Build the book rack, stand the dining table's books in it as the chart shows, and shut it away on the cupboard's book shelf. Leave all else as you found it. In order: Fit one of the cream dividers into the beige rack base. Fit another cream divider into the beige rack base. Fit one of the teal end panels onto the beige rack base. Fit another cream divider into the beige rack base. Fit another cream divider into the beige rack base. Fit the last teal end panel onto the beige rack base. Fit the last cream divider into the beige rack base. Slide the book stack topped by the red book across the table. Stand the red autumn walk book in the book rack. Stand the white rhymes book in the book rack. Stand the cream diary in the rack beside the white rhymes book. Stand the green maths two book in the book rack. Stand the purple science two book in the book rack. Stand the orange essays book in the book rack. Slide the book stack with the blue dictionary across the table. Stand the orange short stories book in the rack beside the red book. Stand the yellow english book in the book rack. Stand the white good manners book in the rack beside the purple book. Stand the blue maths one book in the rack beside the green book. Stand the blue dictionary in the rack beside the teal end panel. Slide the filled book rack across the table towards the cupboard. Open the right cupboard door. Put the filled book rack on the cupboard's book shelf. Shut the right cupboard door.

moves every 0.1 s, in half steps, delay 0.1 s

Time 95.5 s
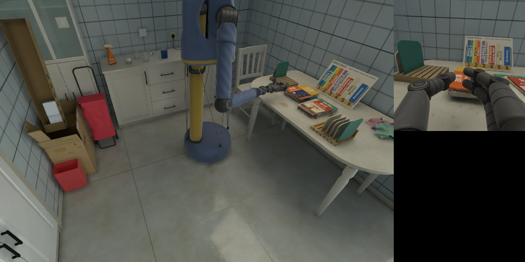C540 R698719683587504549549500413015t500481677i515518678m485518678e546697563

R493498611499494502500e523540566
R493498611499494502500e523540566
R493498611499494502500e522538570
R493498611499494502500e524534571
R493500613498494503500e524532576
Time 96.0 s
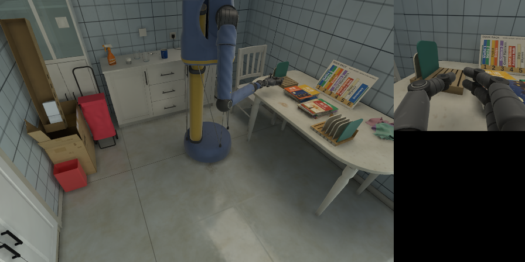C540 R696719712585505553553500415015t500481677i515518678m485518678e551708582

R494502612e524530576
R496502608499496502500
R497508599
R498514584
R499514571
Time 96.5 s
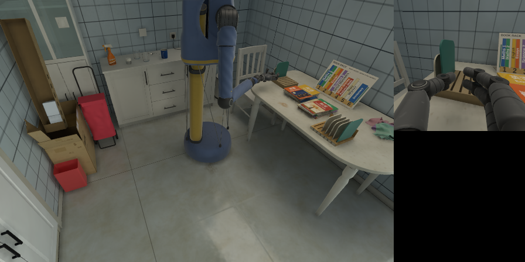C540 R695721739583507555555500417015t500481677i515518678m485518678e556716603

R501512556
R500510541e515506527
R499506530e514502515
R500504516e508502509
R500500509e502502505
